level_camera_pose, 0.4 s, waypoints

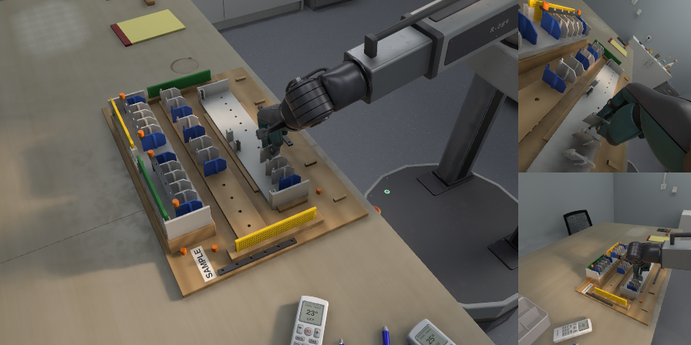R 17 693 734, -1 100 3, -44 -3 90, 2, tips 15 39 121, 24 55 121, 7 58 122, -7 28 64, -17 31 57. Base. Camera 774, -1 73 69, 100 1 0
R504673434499600503456497590002t500500500i500500500m500500500r500500500l500500500 B500500500

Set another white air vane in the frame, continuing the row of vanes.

R504674433499600501468498595000t501508497i499496499m500497499r500500498l501500501
